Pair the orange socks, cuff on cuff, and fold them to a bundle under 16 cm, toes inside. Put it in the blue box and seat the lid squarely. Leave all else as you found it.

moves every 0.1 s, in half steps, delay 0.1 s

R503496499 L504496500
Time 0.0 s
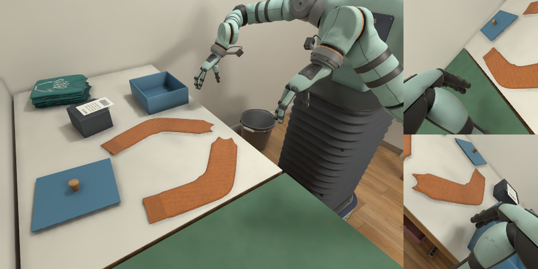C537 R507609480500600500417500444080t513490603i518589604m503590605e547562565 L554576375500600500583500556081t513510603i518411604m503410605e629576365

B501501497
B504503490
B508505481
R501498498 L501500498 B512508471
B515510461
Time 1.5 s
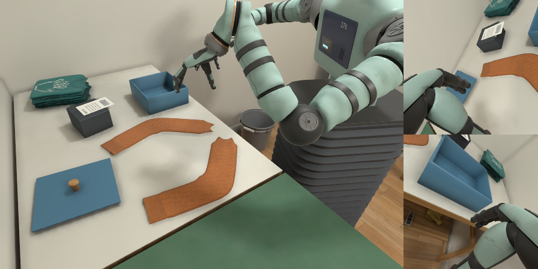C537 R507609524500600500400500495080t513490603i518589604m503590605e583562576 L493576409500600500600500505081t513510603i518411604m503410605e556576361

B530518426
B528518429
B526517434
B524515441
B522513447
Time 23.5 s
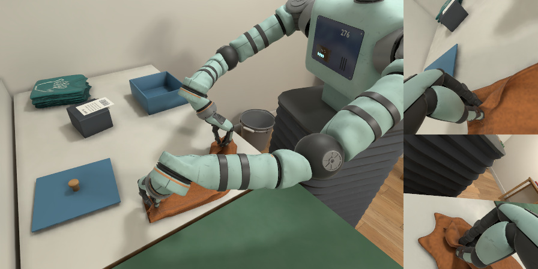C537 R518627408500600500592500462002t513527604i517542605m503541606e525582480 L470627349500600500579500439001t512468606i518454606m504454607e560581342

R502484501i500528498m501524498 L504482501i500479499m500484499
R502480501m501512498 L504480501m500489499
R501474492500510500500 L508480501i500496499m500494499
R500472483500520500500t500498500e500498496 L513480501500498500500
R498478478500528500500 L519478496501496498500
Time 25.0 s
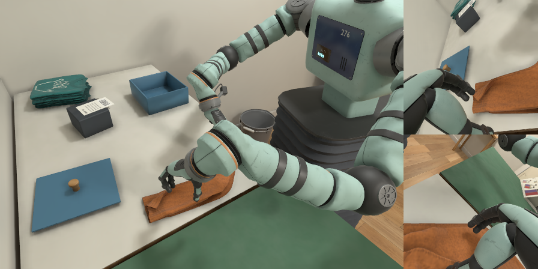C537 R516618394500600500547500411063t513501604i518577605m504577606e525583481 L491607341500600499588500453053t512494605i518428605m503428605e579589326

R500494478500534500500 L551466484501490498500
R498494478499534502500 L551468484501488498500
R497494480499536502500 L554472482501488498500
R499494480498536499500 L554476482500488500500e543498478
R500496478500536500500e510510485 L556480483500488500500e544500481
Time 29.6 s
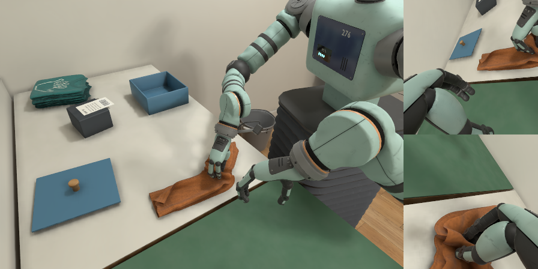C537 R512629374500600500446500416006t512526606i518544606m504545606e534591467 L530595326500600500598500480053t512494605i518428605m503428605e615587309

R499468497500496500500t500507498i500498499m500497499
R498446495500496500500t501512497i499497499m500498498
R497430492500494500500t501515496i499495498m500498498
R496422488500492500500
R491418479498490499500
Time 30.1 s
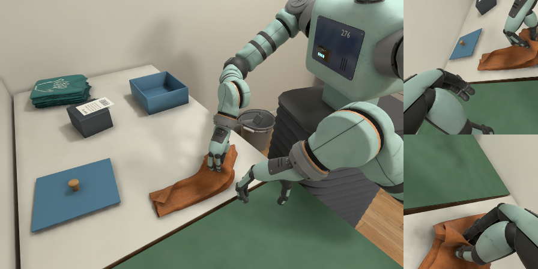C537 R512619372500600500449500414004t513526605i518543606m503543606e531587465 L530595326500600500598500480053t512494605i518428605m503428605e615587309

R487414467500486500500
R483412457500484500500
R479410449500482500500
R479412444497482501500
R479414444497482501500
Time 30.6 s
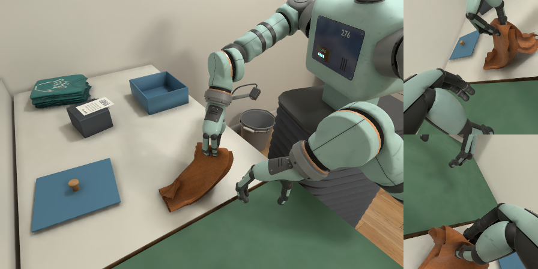C537 R507596362501600501461501408004t513527605i518543606m503543606e527571454 L530595326500600500598500480053t512494605i518428605m503428605e615587309

R480420452500484500500e512410440
R486438464499488502500e511418455
R490456477497492501500e512440470
R495476492e507470481
R500492500e503490493
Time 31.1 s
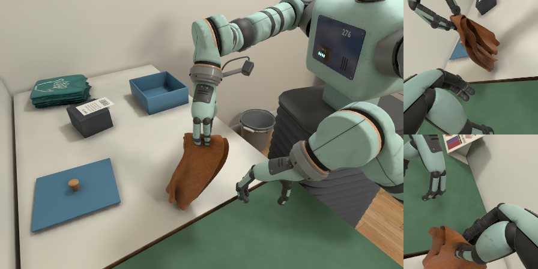C537 R502577349501600500474500404004t513527605i518543606m503543606e529549440 L530595326500600500598500480053t512494605i518428605m503428605e615587309

R501498503499500502500
hold
hold
hold
R504496506
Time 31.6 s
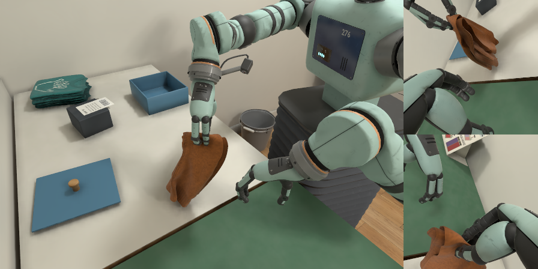C537 R502577349500600500474500403004t513527605i518543606m503543606e530548440 L530595326500600500598500480053t512494605i518428605m503428605e615587309

R503496508
hold
hold
hold
hold
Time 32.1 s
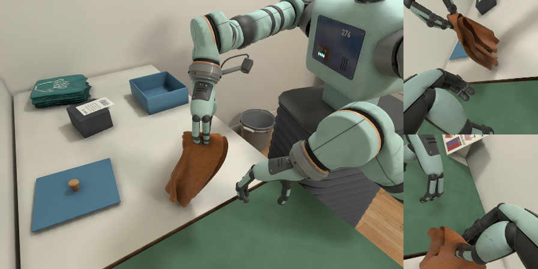C537 R502577349500600500474500403004t513527605i518543606m503543606e529548440 L530595326500600500598500480053t512494605i518428605m503428605e615587309

hold
hold
hold
hold
hold
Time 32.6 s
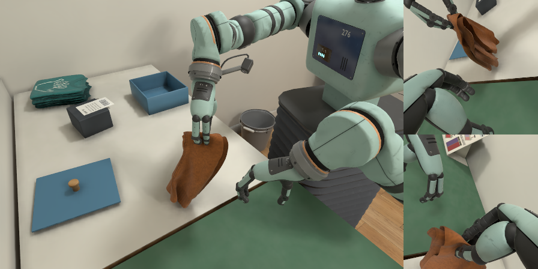C537 R502577349500600500474500403004t513527605i518543606m503543606e529548440 L530595326500600500598500480053t512494605i518428605m503428605e615587309

hold
hold
hold
hold
hold
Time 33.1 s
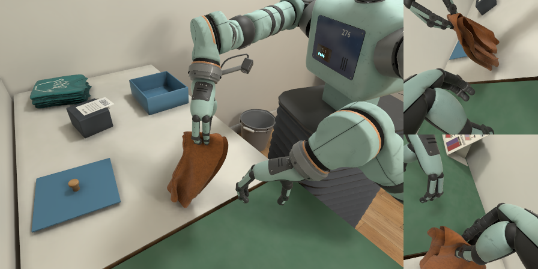C537 R502577349500600500474500403004t513527605i518543606m503543606e529548440 L530595326500600500598500480053t512494605i518428605m503428605e615587309

R507510516
R510526530
R513542544
R517556556
R518562563
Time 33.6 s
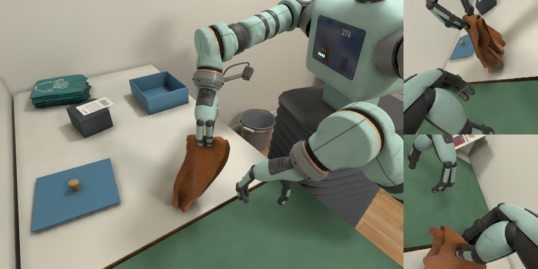C537 R504585356500600500474499403004t513527605i518543606m503543606e526555447 L530595326500600500598500480053t512494605i518428605m503428605e615587309

R519562567
R521562568
R521562568
R518562569
R518562569
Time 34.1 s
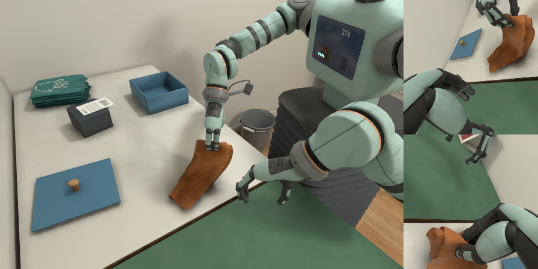C537 R509603374500600499474499403004t513527605i518543606m503543606e523573467 L530595326500600500598500480053t512494605i518428605m503428605e615587309

R519562567
R519560567
R519558567
R518556565
R515544551
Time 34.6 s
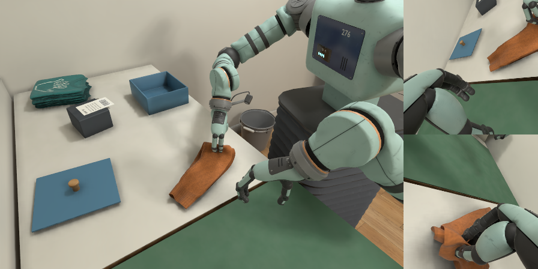C537 R514620392500600499474499403004t513527605i518543606m503543606e527586486 L530595326500600500598500480053t512494605i518428605m503428605e615587309

R512530535
R506514517
R502502507
hold
hold
hold
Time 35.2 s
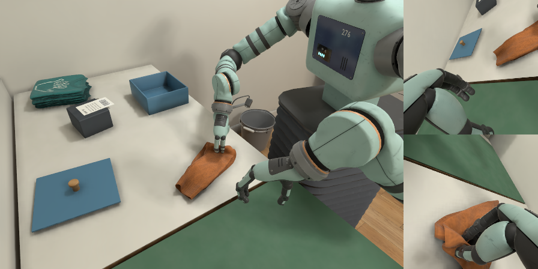C537 R515626399500600500474500403004t513527605i518543606m503543606e530590494 L530595326500600500598500480053t512494605i518428605m503428605e615587309

hold
hold
R500498500
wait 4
R501496503t500510497i499498499m500500499
R501494503t500495500i500513502m500514501 L501494503
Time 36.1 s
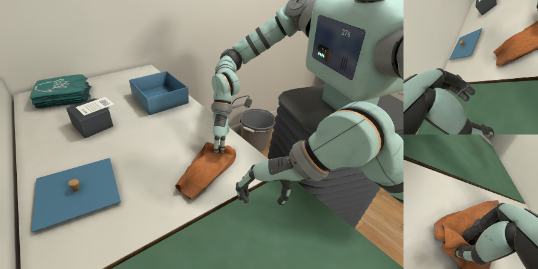C537 R515626398500600500474500403004t513527605i518543606m503543606e530590494 L530595326500600500598500480053t512494605i518428605m503428605e615587309

Rt500479500i500525502m500528501
Rt500473500i500532500m500530500
Rt500477499m500521499
R502496501i500515497m500512498 L506496502
R500486500 L517498496
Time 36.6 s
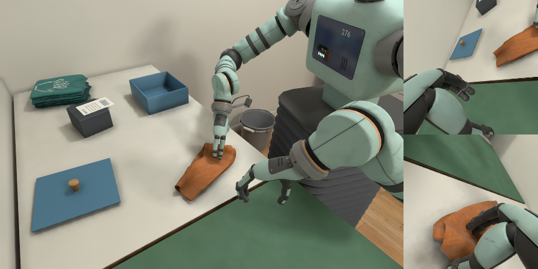C537 R515626398500600500474500403059t513503605i518575607m503574606e530590494 L530594326500600500598500480053t512494605i518428605m503428605e615586309

R497474497500502500500 L530498488
R492460486502508501500 L552498477
R486452475500516500500 L573498466e571502504
R478462468500522500500 L586496461e582504510
R475478465500528500500 L591496460e582502515
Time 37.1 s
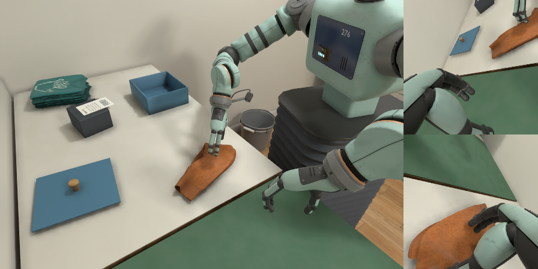C537 R512618394501600500466500406066t513500605i518579605m503578605e527586490 L544595320500600500598500481053t512494605i518428605m503428605e627587309

R474494462499528502500 L588498461498500499500e578500520
R475504465499526502500 L578498464e569500521
R480512473499520502500 L562496473e549498517
R488516482499514502500 L541496482
R494508493 L520496493
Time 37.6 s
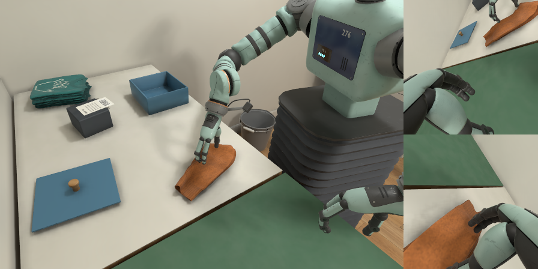C537 R506618385500600501445501416066t513500604i518579605m503578605e527585478 L564595310499600500598501480053t512494605i518428605m503428605e647587315

hold
R501498503 L503496503
hold
R501500503
R501514503
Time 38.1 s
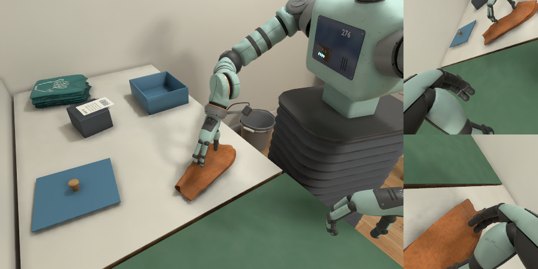C537 R505620384500600500444500417066t513500604i518579605m503578605e528586476 L566595309500600500598500481053t512494605i518428605m503428605e649587316

R502530505
R502538505498498499500
R502536505
R502520505
R503506503
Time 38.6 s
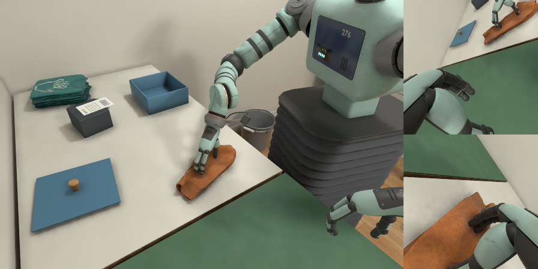C537 R505628384500600500445500417066t513500604i518579605m503578605e530589477 L566595309500600500598500481053t512494605i518428605m503428605e649587315

Ri500499501m500501500
R501502503
Ri499499501
hold
Rt500503500i500498500m500497501
Rt500508500i500492500m500491501
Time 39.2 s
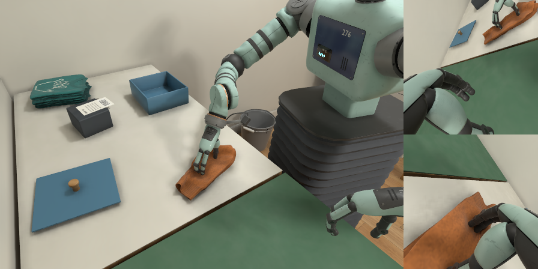C537 R505628384500600499445499417066t512500604i517579606m503579605e530589477 L566595309500600500598500481053t512494605i518428605m503428605e649587315

R501504503t500512500i500490500m500488500
Rt500512500i500489500m500488500
Rt501512500i500489500m500488500
Rt501511500i500489500m500488500
Rt501511500i500488500m500488500
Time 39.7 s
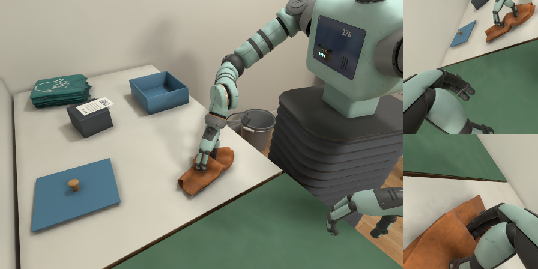C537 R505628384500600499445499417042t512511605i518567606m503565605e530589477 L566595309500600500598500481053t512494605i518428605m503428605e649587315

Rt500510500i500487500m500488500
Rt500510500i500486500m500489500
Rt500511500i500493500m500495500
Ri500493499m501495500
Rt501506498i500494498m501497499
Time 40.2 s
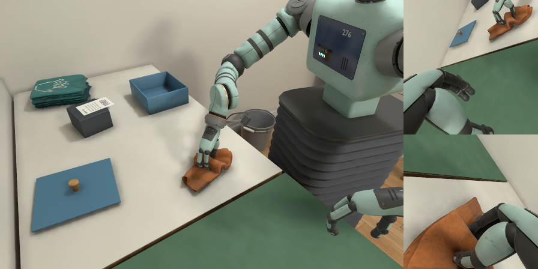C537 R505628384500600499445500417019t512520605i518552606m503552606e530589477 L566595309500600500598500481053t512494605i518428605m503428605e649587315

Rt501510497i500490497m501494498
Rt501510497
R500502504m500495499
R503490508
R506474511
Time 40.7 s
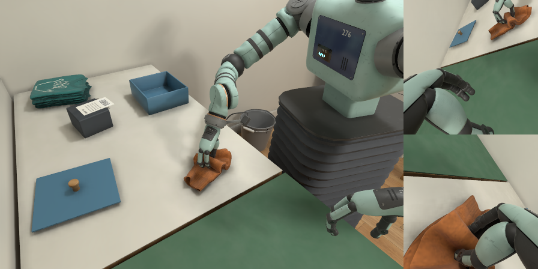C537 R505628385500600500445500417012t513523604i518547605m504549605e530589477 L566595309500600500598500481053t512494605i518428605m503428605e649587315

R509458516
R513448522
R519442529
R524442537503500499500
R531448547
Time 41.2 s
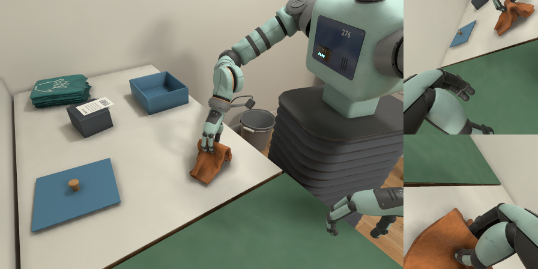C537 R509616390500600500445500417011t513523604i518547605m504548605e528587482 L566595309500600500598500481053t512494605i518428605m503428605e649587315

R535450554
R539452560500498500500
R540458558
R531466547
R520476531
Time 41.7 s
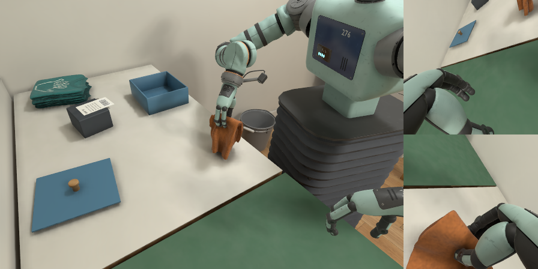C537 R518604405500600500445500416011t513523604i518547605m504548605e526583494 L566595309500600500598500481053t512494605i518428605m503428605e649587316

R511486517
hold
hold
hold
hold
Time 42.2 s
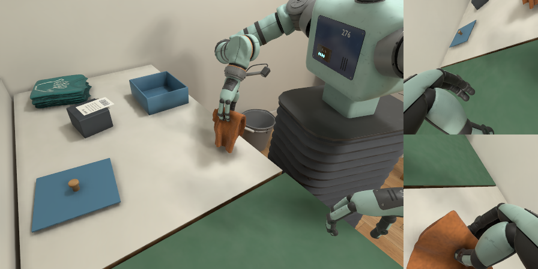C537 R520602408500600500445500416011t513523604i518547605m504548605e525581497 L565595309500600500598500481053t512494605i518428605m503428605e649587315

hold
hold
hold
hold
hold
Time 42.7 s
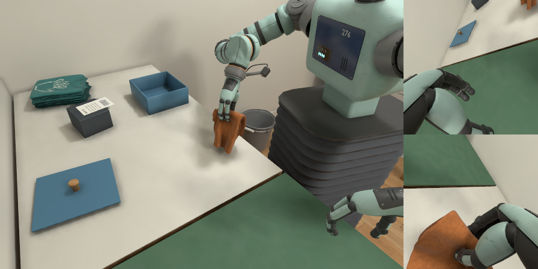C537 R520602408500600500445500416011t513523604i518547605m504548605e525581497 L566595309500600500598500481053t512494605i518428605m503428605e649587315

hold
hold
hold
hold
hold
